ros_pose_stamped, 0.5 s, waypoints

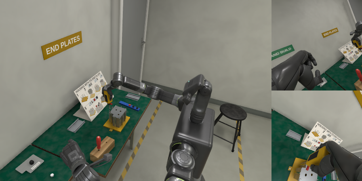R 611 -241 316, -6 -8 -100, 96 -29 -3, 35, tips 16 22 124, 21 73 126, 4 73 126, -13 68 121, -28 68 109. L 450 341 447, 44 -49 -75, -74 27 -61, 7, tips 18 -31 106, 18 -63 108, 6 -44 74, -10 -40 66, -21 -39 60. Base. Camera 39 782 1138, 28 -79 -54, -93 -37 7
right_pose: {position: {x: 0.6113, y: -0.2410, z: 0.3156}, orientation: {x: 0.800, y: 0.597, z: -0.048, w: 0.014}}
right_gripper: {position: 0.0355}
right_thumb: {thumb_x: 0.0164, thumb_y: 0.0223, thumb_z: 0.1241}
right_index: {index_x: 0.0210, index_y: 0.0726, index_z: 0.1256}
right_middle: {middle_x: 0.0043, middle_y: 0.0729, middle_z: 0.1255}
right_ring: {ring_x: -0.0129, ring_y: 0.0678, ring_z: 0.1212}
right_little: {little_x: -0.0278, little_y: 0.0681, little_z: 0.1094}
left_pose: {position: {x: 0.4502, y: 0.3415, z: 0.4466}, orientation: {x: -0.495, y: 0.794, z: -0.347, w: 0.060}}
left_gripper: {position: 0.0071}
left_thumb: {thumb_x: 0.0177, thumb_y: -0.0312, thumb_z: 0.1060}
left_index: {index_x: 0.0176, index_y: -0.0630, index_z: 0.1083}
left_middle: {middle_x: 0.0063, middle_y: -0.0436, middle_z: 0.0742}
left_ring: {ring_x: -0.0096, ring_y: -0.0404, ring_z: 0.0662}
left_little: {little_x: -0.0212, little_y: -0.0392, little_z: 0.0596}
base: {forward: 0.0000, left: 0.0000, turn_left: 0.000}

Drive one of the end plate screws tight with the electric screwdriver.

right_pose: {position: {x: 0.6287, y: -0.3577, z: 0.2967}, orientation: {x: 0.848, y: 0.529, z: -0.020, w: 0.004}}
right_gripper: {position: 0.0210}
right_thumb: {thumb_x: 0.0181, thumb_y: 0.0632, thumb_z: 0.1062}
right_index: {index_x: 0.0199, index_y: 0.0469, index_z: 0.1174}
right_middle: {middle_x: 0.0047, middle_y: 0.0585, middle_z: 0.1211}
right_ring: {ring_x: -0.0123, ring_y: 0.0630, ring_z: 0.1198}
right_little: {little_x: -0.0277, little_y: 0.0680, little_z: 0.1094}
left_pose: {position: {x: 0.4492, y: 0.3416, z: 0.4471}, orientation: {x: -0.495, y: 0.794, z: -0.348, w: 0.061}}
left_thumb: {thumb_x: 0.0177, thumb_y: -0.0315, thumb_z: 0.1059}
left_index: {index_x: 0.0178, index_y: -0.0620, index_z: 0.1081}
left_middle: {middle_x: 0.0063, middle_y: -0.0440, middle_z: 0.0740}
left_ring: {ring_x: -0.0097, ring_y: -0.0398, ring_z: 0.0656}
left_little: {little_x: -0.0210, little_y: -0.0391, little_z: 0.0595}
base: {forward: 0.0000, left: -0.0001, turn_left: 0.000}
